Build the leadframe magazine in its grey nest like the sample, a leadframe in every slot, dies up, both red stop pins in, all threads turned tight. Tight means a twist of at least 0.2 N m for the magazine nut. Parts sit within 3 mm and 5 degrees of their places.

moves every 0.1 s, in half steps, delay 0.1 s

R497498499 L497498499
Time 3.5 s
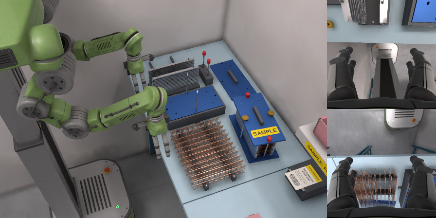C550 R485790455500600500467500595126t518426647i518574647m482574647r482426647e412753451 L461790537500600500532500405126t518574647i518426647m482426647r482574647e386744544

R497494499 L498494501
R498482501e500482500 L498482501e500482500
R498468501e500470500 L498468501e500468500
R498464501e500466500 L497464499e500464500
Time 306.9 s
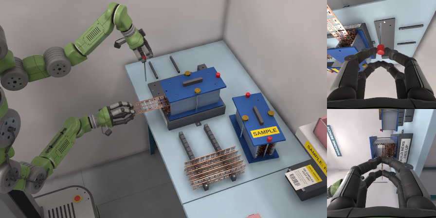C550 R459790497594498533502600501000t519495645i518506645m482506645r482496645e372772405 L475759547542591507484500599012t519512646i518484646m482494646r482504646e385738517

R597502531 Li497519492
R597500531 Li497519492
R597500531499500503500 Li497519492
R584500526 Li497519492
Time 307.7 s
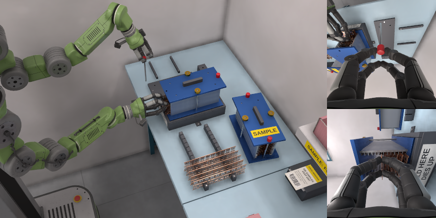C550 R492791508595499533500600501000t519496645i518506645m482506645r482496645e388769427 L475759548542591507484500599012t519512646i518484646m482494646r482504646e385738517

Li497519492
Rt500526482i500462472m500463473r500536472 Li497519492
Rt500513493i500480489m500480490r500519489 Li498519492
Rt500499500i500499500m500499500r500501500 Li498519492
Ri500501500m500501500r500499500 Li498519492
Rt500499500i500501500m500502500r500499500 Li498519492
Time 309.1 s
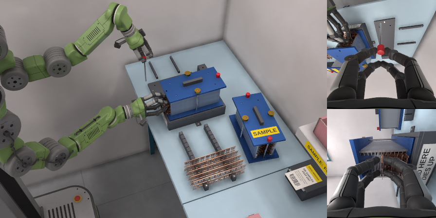C550 R492791508595500533500600501007t519489645i518512645m482512646r482489646e389769427 L475759548542591507484500599012t519512646i518484646m482494646r482504646e385738517

R453500475496500500500t500499501m500501501r500498501 Li498519492
R449500463487502498500t500498501i500501501 Li498519492
R469506440468506494500 Li498519492
R500514417445510490500m500501500r500499500 Li498519492
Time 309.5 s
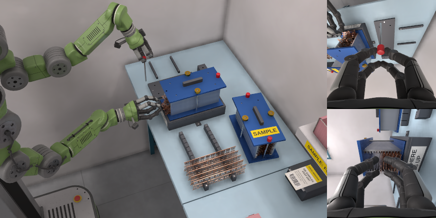C550 R483792502595501532500600494010t519487646i518513646m482513647r482487646e383771421 L475759548542591507484500599012t519512646i518484646m482494646r482504646e385738517

R522520403429512490500i500501500r500499500 Li498519492
R526522398424514488500 Li498519492
R524522399424514488500 Li498519492
R524522399424514488500 Li498519492
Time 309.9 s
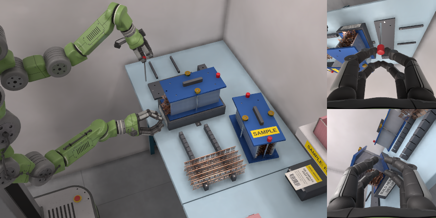C550 R488797479598508520506581441012t519487646i518514647m482514647r482486647e378769411 L475759547542591507484500599012t519512646i518484646m482494646r482504646e385738517

R524520399426514487500 Li498519492
R524522399426514487500e497490490 Li498519492e503502501
R528524402431514489500 Li498519492
R533530404438512489500 Li498519492
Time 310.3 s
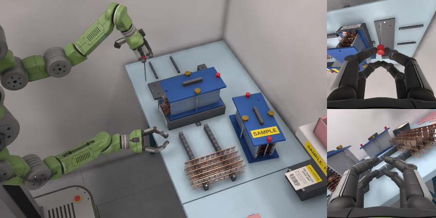C550 R493801461599506508505545411012t519486646i518514647m482514647r482486647e377768409 L475759547542591507484500599012t519512646i518484646m482494646r482504646e386738517

R537536406446510492500 Li498519492
R541534413456508494500 Li498519492
R535532428466508495500 Li498519492
R525524444475506495500 Li498519492
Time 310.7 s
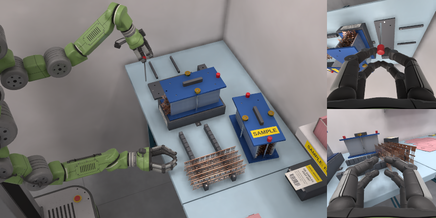C550 R501808442600502500500509400012t519486646i518514647m482514647r482486647e379770408 L475759547542591507484500599012t519512646i518484646m482494646r482504646e386738517

R514514466485504497500 Li498519492
R506504486 Li498519492
Li498519492
Li498519492
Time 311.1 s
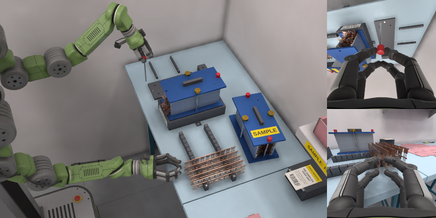C550 R505811436600500498498500400012t519486646i518514647m482514647r482486647e382771409 L475759547542591507484500599012t519512646i518484646m482494646r482504646e386738517

Li498519492
R505498502 Li498519492
R519498506 Li498519492
R527498508 Li498519492
R527498508 Li498519492
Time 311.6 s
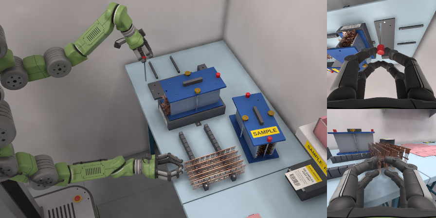C550 R507811437600500498498500400012t519486646i518514647m482514647r482486647e384771410 L475759547542591507484500599012t519512646i518484646m482494646r482504646e386738517

R519498506 Li498519492
Li498519492
Li498519492
Li498519492
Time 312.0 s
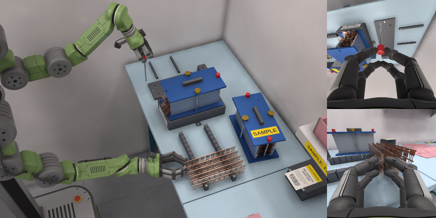C550 R511811439600500498498500400012t519486646i518514647m482514647r482486647e388771412 L475759547542591507484500599012t519512646i518484646m482494646r482504646e386738517

Li498519492
Rt500505500i500495500m500495500r500505500 Li498519492
R499498498 Li498519492
Ri500495500m500495500r500505500 Li498519492
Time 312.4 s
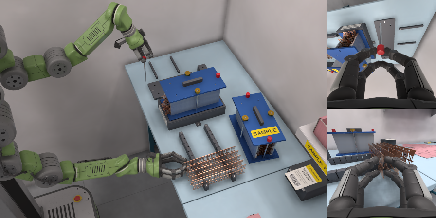C550 R510811439600500498498500400008t519489646i518512647m482512647r482488647e388771412 L475759547542591507484500599012t519512646i518484646m482494646r482504646e386738517

Rt500505500i500498500m500499500r500505500 Li498519492
Rt500504500i500501500m500501500r500505500 Li498519492
Rt500501500i500498499m500498499r500501499 Li498519492
Rt500508495i500484492m500483492r500514492 Li498519492
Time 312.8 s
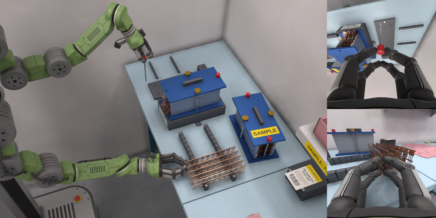C550 R511811438600500498498500400001t519494647i518511647m482511647r482494647e388771412 L475759547542591507484500599012t519512646i518484646m482494646r482504646e386738517

R499498498t500519488i500467481m500467481r500529481 Li498519492
R498500496t500528480i500457468m500456467r500539469 Li498519492
Ri500459469m500458468r500537471 Li498519492
Rt500526482m500459469 Li498519492
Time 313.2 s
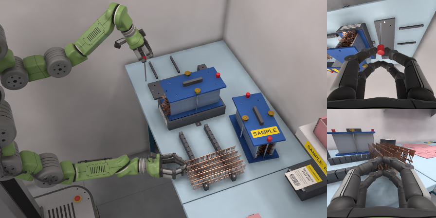C550 R511811438600500498498500400000t519496644i518507645m482508646r482496644e388771412 L475759547542591507484500599012t519512646i518484646m482494646r482504646e386738517

R498498496500500500500 Li498519492
R498498496500498500500 Li498519492
R496498497500494500500 Li498519492
R494498497500486500500 Li498519492
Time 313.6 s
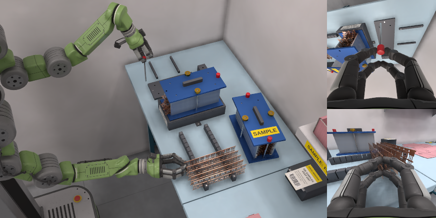C550 R511811438600500500500500400000t519496644i518507645m482507646r482496644e387771411 L475759548542591507484500599012t519512646i518484646m482494646r482504646e386738517

R492496493501474497500 Li498519492
R491496491501470497500 Li498519492
R491498491500470500500 Li498519492
R492498493500476500500 Li498519492
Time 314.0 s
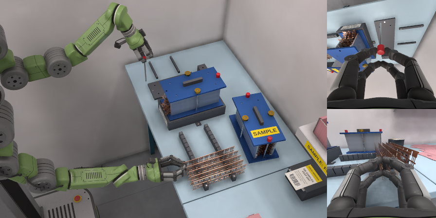C550 R509810437598500518518500402000t519496644i518507645m482507645r482497644e383773408 L475759547542591507484500599012t519512646i518484646m482494646r482504646e386738517

R493500495500484500500 Li498519492
R495490498500492500500 Li498519492
R497468499 Li498519492
R495444498 Li498519492
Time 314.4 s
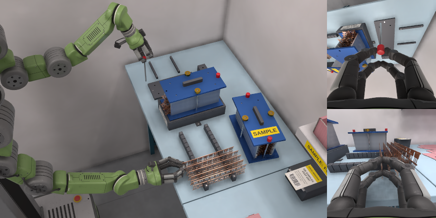C550 R509810437596501527527500404000t519496644i518507645m482507645r482496644e381774406 L475759547542591507484500599012t519512646i518484646m482494646r482504646e386738517

R489428497501498497500 Li498519492
R467430493498494496500 Li498519492
R433442488493492495500 Li498519492
R407458494479492491500 Li498519492
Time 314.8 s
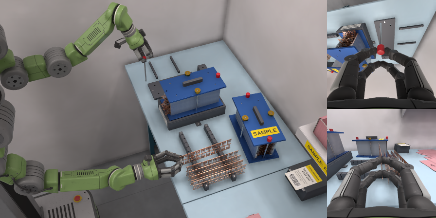C550 R504797436596501529529499404000t519496644i518507645m482507645r482496644e374771405 L475759547542591507484500599012t519512646i518484646m482494646r482504646e386738517

R400472516460494485500 Li498519492
R412484530453498479500 Li498519492
R432492529459500481500 Li498519492
R450494526468500485500 Li498519492
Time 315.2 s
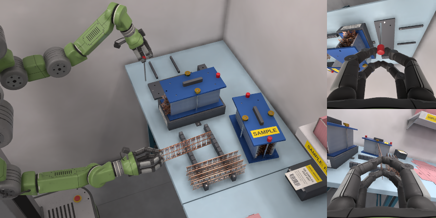C550 R485791439595500532530471409000t519496644i518507645m482507645r482496644e356770400 L474759547542591507484500599012t519512646i518484646m482494646r482504646e386738517

R457496525471500488500e474512475 Li498519492
R452496525470500486500e476502472 Li498519492e500498500
R441494529465500484500 Li498519492
R433488532459500481500 Li498519492
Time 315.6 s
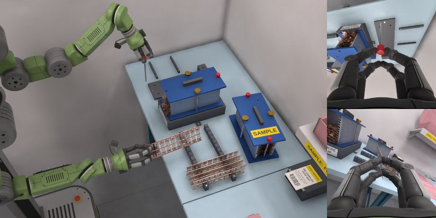C550 R476791444595498532527449418000t519496644i518507645m482507645r482496644e348772395 L475759547542591507484500599012t519512646i518484646m482494646r482504646e386739517

R425492534451502480500 Li498519492
R417490541445502477500 Li498519492
R412490544441502477500 Li498519492
R410490544440502475500e549490429 Li498519492e500498500
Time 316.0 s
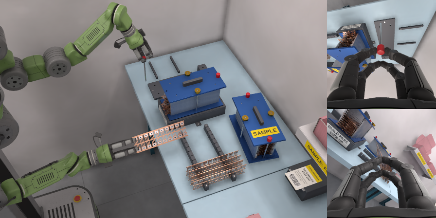C550 R460789451595496532516421441000t519496644i518507645m482507645r482496644e348764384 L474759547542591507484500599012t519512646i518484646m482494646r482504646e386738517

R413490554442502476500 Li498519492
R422488572447502476500 Li498519492
R434484591455500478500 Li498519492
R448482604465500480500 Li498519492
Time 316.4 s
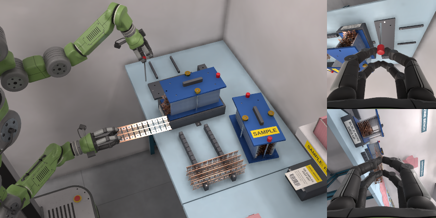C550 R443787463595494532502403477000t519496644i518507645m482507645r482496644e361762374 L475759547542591507484500599012t519512646i518484646m482494646r482504646e386738517

R463482607474502484500t500525483 Li499519492
R477484602480502488500 Li499519492
R492490583486500491500 Li499519491
R507494562493498495500 Li499519491
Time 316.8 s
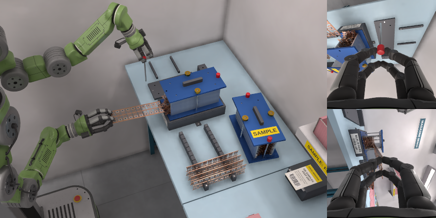C550 R436784485594491532492400495000t519496644i518507645m482507645r482496644e371767389 L475759548542591507484500599012t519512646i518484646m482494646r482504646e385738517

R512496536 Li499519492
Li499519492
R500498500 Li499519492
Li499519492
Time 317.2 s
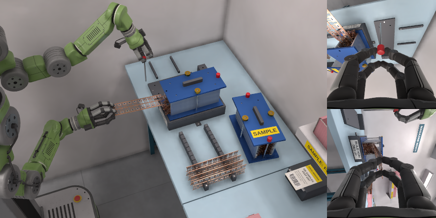C550 R438784491594490533491400497000t519496644i518507645m482507645r482496644e371769397 L475759548542591507484500599012t519512646i518484646m482494646r482504646e385738517

Li499519492
R504498498e500488504 Li499519492e497490499
R511494494 Li499519492
R511492494 Li499519492
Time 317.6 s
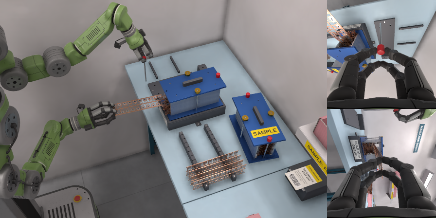C550 R439784491594490533491400496000t519496644i518507645m482507645r482496644e371768397 L475759548542591507484500599012t519512646i518484646m482494646r482504646e385737517

Li499519492
R501496497 Li499519492
Li499519492
Li499519492
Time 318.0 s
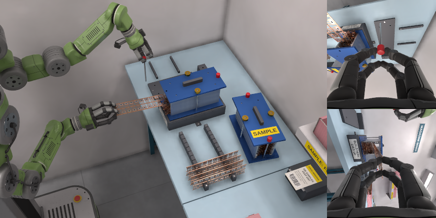C550 R440783491594490533491400496000t519496644i518507645m482507645r482496644e371767397 L475759547542591507484500599012t519512646i518484646m482494646r482504646e385737517

R503498501 Li499519492
R515498503 Li499519492
R526498507 Li499519492
R529502508 Li499519492
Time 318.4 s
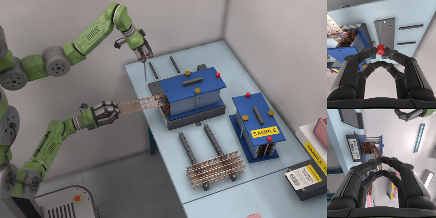C550 R442783491594490533491400497000t519496644i518507645m482507645r482496644e371767397 L475759547542591507484500599012t519512646i518484646m482494646r482504646e385737517

R532510513499502503500 Li499519492
R536524517498502505500
R548526522498502505500
R563522526497502508500
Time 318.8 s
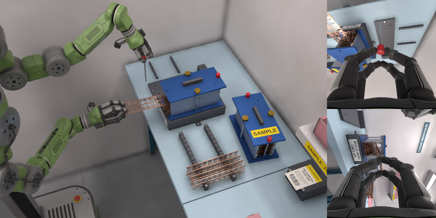C550 R450786495594492532493400497000t519496644i518507645m482507645r482496644e372768402 L475759547542591507484500599012t519512646i518484646m482494646r482504646e385737517

R577512527497502511500
R585504528497500508500
R586502527498500505500
R586500527
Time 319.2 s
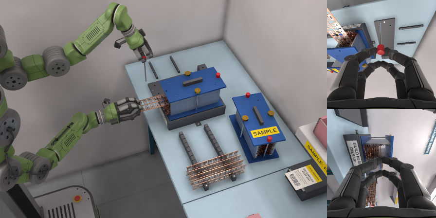C550 R466789501595497531497400499000t519496644i518506645m482507645r482496644e376768413 L475759548542591507484500599012t519512646i518484646m482494646r482504646e385737517

R586500527
R586498527499500503500
R576498524
R558498517t500525484m500460469
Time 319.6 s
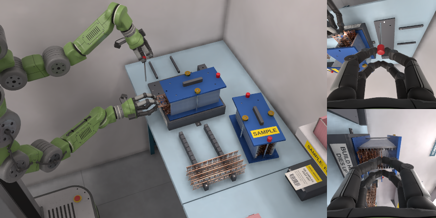C550 R485789507595498531498400499000t519496644i518506645m482507645r482496644e384767424 L475759548542591507484500599012t519512646i518484646m482494646r482504646e385737517

R537500510
hold
hold
hold
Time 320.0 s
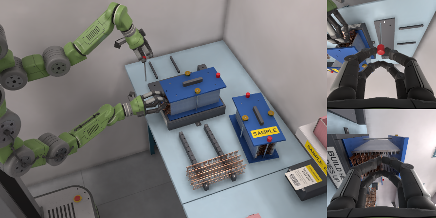C550 R491789509595499531499400499000t519496645i518506645m482506645r482496644e390765430 L475759548542591507484500599012t519512646i518484646m482494646r482504646e385737517

R499498498499500503500t500513493i500478488m500477487r500521488
R499498498t500501500i500499500m500499500r500501500
Rt500499500i500501500m500501500r500499500
Rt500499500i500501500m500502500
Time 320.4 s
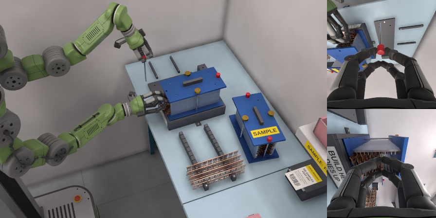C550 R491789509595500531500400500000t519495645i518508646m482508646r482494645e390765430 L475759548542591507484500599012t519512646i518484646m482494646r482504646e385737517

Rt500498499i500501499m500501499r500499499
Rt500497499i500502499m500502499r500498499
Rt500496500i500503500m500503500r500497500
Rt500496500m500502500
Ri500501500
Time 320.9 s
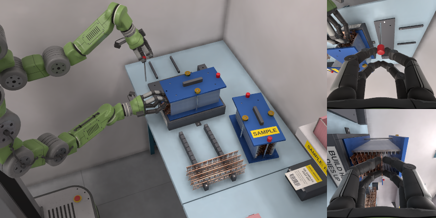C550 R491789509595500531500400500002t519492644i518510645m482510645r482492645e390765430 L475759548542591507484500599012t519512646i518484646m482494646r482504646e385737517

Rt500497501i500501501m500501501r500497501
R486498494t500499501
R467498488t500499501r500497501
R454500472507500501500t500499501i500501500m500501500r500497501
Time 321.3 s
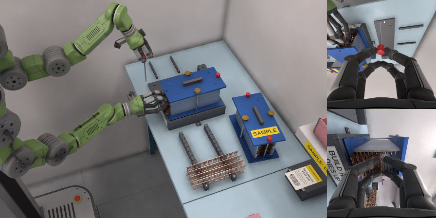C550 R491789509595500531500400500008t519488645i518512646m482512646r482490645e389765429 L475759548542591507484500599012t519512646i518484646m482494646r482504646e385737517

R455504453519502501500i500501500
R475512430536506504500t500498501m500501500
R503518410556510507500i500501500
R522522396570514509500m500501500r500499500
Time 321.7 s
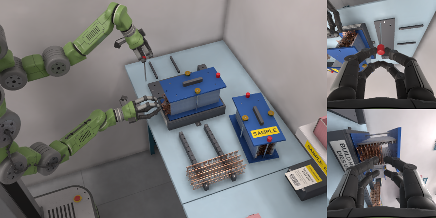C550 R483791500596498530502401487010t519487646i518513646m482513646r482487646e382768420 L474759548542591507484500599012t519512646i518484646m482494646r482504646e385737517

R529524390573514510500
R529524390573514510500
R527522391573514510500
R525520392574514509500
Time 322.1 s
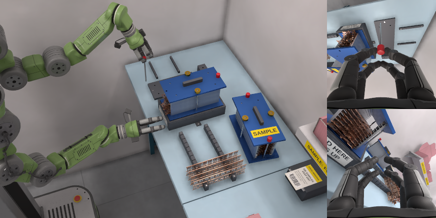C550 R489796478598494519506420441011t519486647i518513646m482514646r482487646e379772412 L475759547542591507484500599012t519512646i518484646m482494646r482504646e385737517

R527522391573514510500
R530526394568512510500
R534528397563512508500
R539532401554510508500
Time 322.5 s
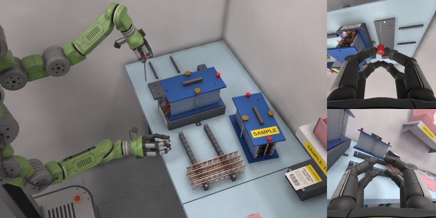C550 R495801456600495507504460409011t519486647i518514646m482514646r482486646e376774408 L475759547542591507484500599012t519512646i518484646m482494646r482504646e385737517

R542536404546508505500
R540534416537508506500
R529528435527506504500
R519516459517504502500
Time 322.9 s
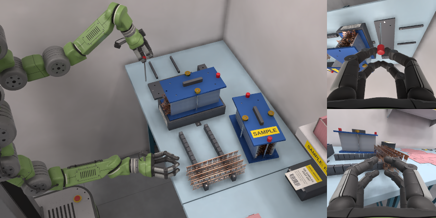C550 R504808436600498500500492400011t519486647i518514646m482514646r482486646e377776407 L475759547542591507484500599012t519512646i518484646m482494646r482504646e385737517

hold
hold
hold
hold
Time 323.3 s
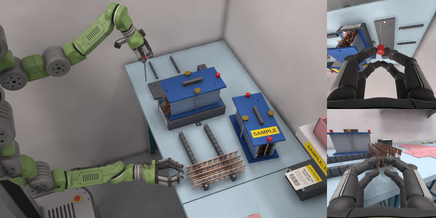C550 R506810431600500498498500400011t519486647i518514646m482514646r482486646e379776407 L475759547542591507484500599012t519512646i518484646m482494646r482504646e385737517

hold
R513500504
R525500509501500502500
R530500509
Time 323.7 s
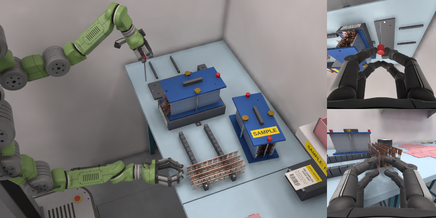C550 R507810431600500498498499400011t519486647i518514646m482514646r482486646e380776407 L475759547542591507484500599012t519512646i518484646m482494646r482504646e385737517

R524500508
R513498504
hold
hold
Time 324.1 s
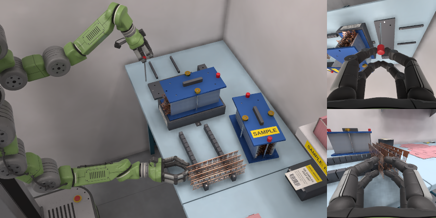C550 R513811433600501498498500400011t519486647i518514646m482514646r482486646e385776409 L475759547542591507484500599012t519512646i518484646m482494646r482504646e385737517

hold
Rt500503500i500498500m500498500r500502500
Rt500505500i500496500m500496500r500504500
Rt500505500m500496500
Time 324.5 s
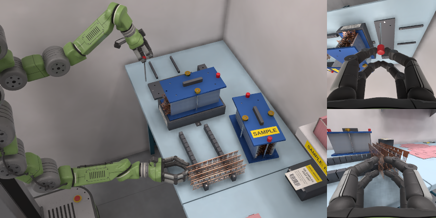C550 R512810433600501498498500400011t519487647i518513646m482514646r482487646e385776409 L475759547542591507484500599012t519512646i518484646m482494646r482504646e385737517

R499498498t500505500i500496500m500496500r500504500
Rt500505500i500501500m500501500r500504500
Ri500501500m500501500r500504500
Rt500503500r500504500
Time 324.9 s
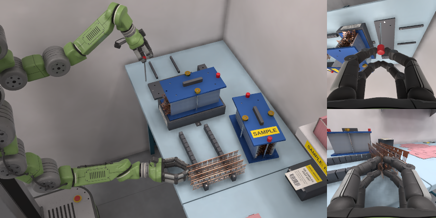C550 R513810433600501498498500400001t519493647i518510647m482511647r482491646e385776409 L475759547542591507484500599012t519512646i518484646m482494646r482504646e385737517

Rt500505497i500491497m500491497r500507497
R499500498t500517490i500474486m500474486r500523486
Rt500527481i500460473m500461473r500535473
R498498496t500529479i500459469m500459469r500537470
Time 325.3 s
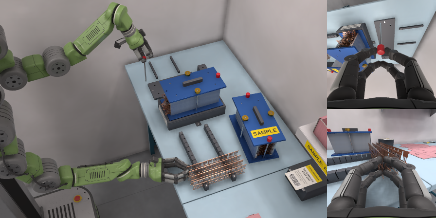C550 R513810433600501498498500400000t519496646i518509646m482509646r482496645e385776409 L475759547542591507484500599012t519512646i518484646m482494646r482504646e385737517

Rt500528480m500460470r500536471
R498498496502500499500t500527481r500536472
R498498496502496499500
R495498496500492500500
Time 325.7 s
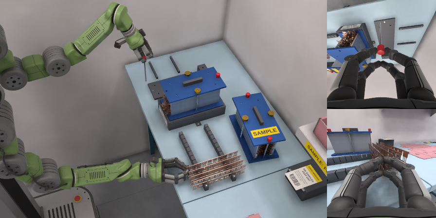C550 R513810433600501499499500400000t519498644i518509645m482508645r482497644e385776409 L475759547542591507484500599012t519512646i518484646m482494646r482504646e385737517

R495496494499482498500
R492496493501472497500
R491498491502470499500
R491500491500474500500
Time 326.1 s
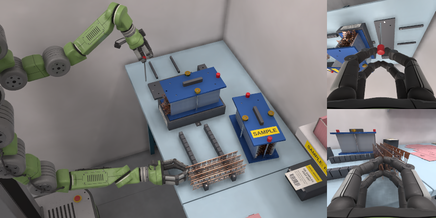C550 R512810432599500512512500401000t519498645i518508645m482508645r482497644e382777407 L475759547542591507484500599012t519512646i518484646m482494646r482504646e385737517

R494500492500480500500
R495500494500486500500
R494488497500492500500
R495466498m500462472
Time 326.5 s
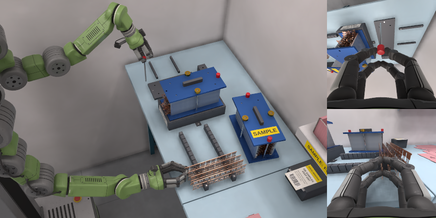C550 R511810432597500526526500403000t519498645i518508645m482507645r482497644e381778406 L475759548542591507484500599012t519512646i518484646m482494646r482504646e385737517

R495442498502498499500
R488428495
R461430491498496496500
R428442488491492496500
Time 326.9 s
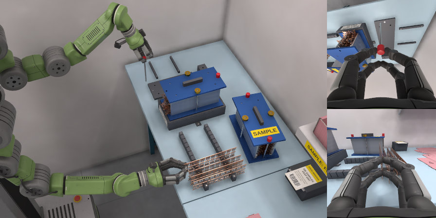C550 R509799431596501528528500404000t519498645i518508645m482507645r482497644e373775404 L475759547542591507484500599012t519512646i518484646m482494646r482504646e385737517

R403458501477492491500
R398472526459496483500
R414482538456498480500
R441492530465498484500
